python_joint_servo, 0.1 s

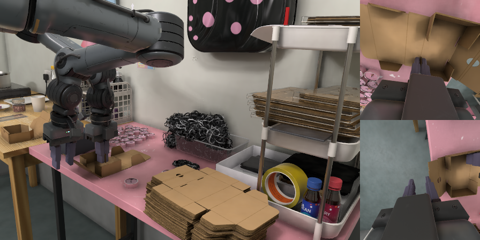R joints 79 17 -106 116 -66 -19 96, 309 11 58, 0 19 -98, 100 -2 0, 30. L joints 85 10 -117 84 -62 -2 75, 464 41 14, 0 0 -100, -100 1 0, 6. Torso joints 464. Base. Camera -92 -762 415, 74 62 -27, 65 -76 3
right.servo_j([1.380, 0.291, -1.852, 2.027, -1.148, -0.337, 1.681])
right.gripper.move(0.030)
left.servo_j([1.488, 0.169, -2.041, 1.467, -1.084, -0.030, 1.303])
left.gripper.move(0.006)
torso.move(0.464)
base.move(0.000, 0.000, 0.000)

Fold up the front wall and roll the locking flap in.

right.servo_j([1.424, 0.312, -1.844, 2.027, -1.148, -0.288, 1.668])
left.servo_j([1.480, 0.170, -2.045, 1.470, -1.078, -0.039, 1.305])
